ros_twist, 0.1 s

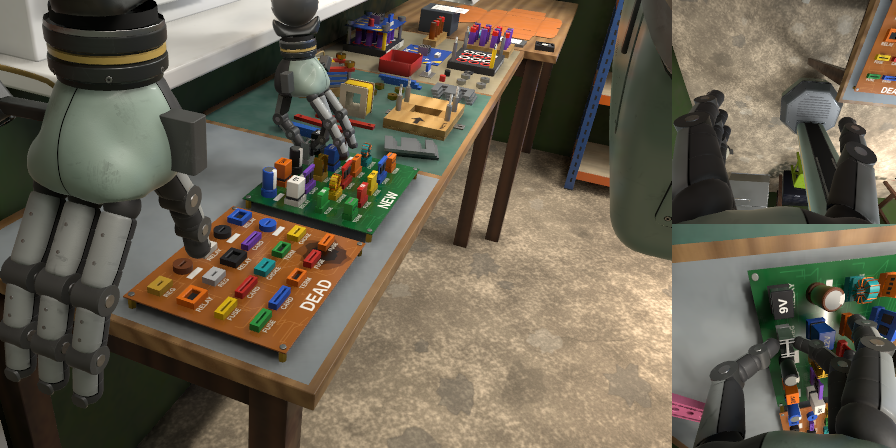R 557 -406 38, -15 0 -99, -99 5 15, 14, tips 0 -14 143, 23 78 145, 0 18 146, -23 81 144. L 399 269 216, 0 0 -100, 0 -100 0, 126, tips 0 76 145, 23 -74 147, 0 -74 147, -23 -74 147. Base. Camera 179 535 471, 27 -82 -51, -93 -36 8

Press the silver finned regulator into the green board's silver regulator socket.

right_twist: {linear: {x: 0.001, y: -0.001, z: 0.028}, angular: {x: 0.00, y: 0.00, z: 0.00}}
right_gripper: {position: 0.018}
right_thumb: {thumb_x: 0.000, thumb_y: 0.000, thumb_z: 0.000}
right_index: {index_x: 0.000, index_y: 0.000, index_z: 0.000}
right_middle: {middle_x: 0.000, middle_y: 0.000, middle_z: 0.000}
right_ring: {ring_x: 0.000, ring_y: 0.000, ring_z: 0.000}
left_twist: {linear: {x: 0.000, y: 0.000, z: 0.000}, angular: {x: 0.00, y: 0.00, z: 0.00}}
left_gripper: {position: 0.126}
left_thumb: {thumb_x: 0.000, thumb_y: 0.000, thumb_z: 0.000}
left_index: {index_x: 0.000, index_y: 0.000, index_z: 0.000}
left_middle: {middle_x: 0.000, middle_y: 0.000, middle_z: 0.000}
left_ring: {ring_x: 0.000, ring_y: 0.000, ring_z: 0.000}
cmd_vel: {linear: {x: 0.000, y: 0.000}, angular: {z: 0.00}}
